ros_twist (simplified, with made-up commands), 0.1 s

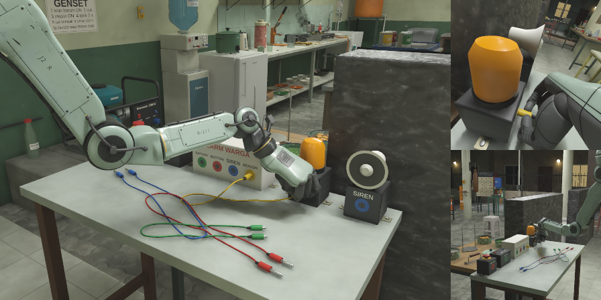R 653 -339 36, 38 -1 -93, -6 -100 -1, 0, tips 21 43 128, 25 68 130, 8 54 75, -14 51 67. Base. Camera -248 -730 524, 76 54 -35, 58 -81 0

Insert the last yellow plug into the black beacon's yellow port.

twist: {linear: {x: 0.000, y: 0.000, z: 0.000}, angular: {x: -0.03, y: -0.01, z: -0.02}}
gripper: {position: 0.000}
thumb: {thumb_x: 0.000, thumb_y: 0.000, thumb_z: 0.000}
index: {index_x: 0.000, index_y: 0.000, index_z: 0.000}
middle: {middle_x: 0.000, middle_y: 0.000, middle_z: 0.000}
ring: {ring_x: 0.000, ring_y: 0.000, ring_z: 0.000}
cmd_vel: {linear: {x: 0.000, y: 0.000}, angular: {z: 0.00}}
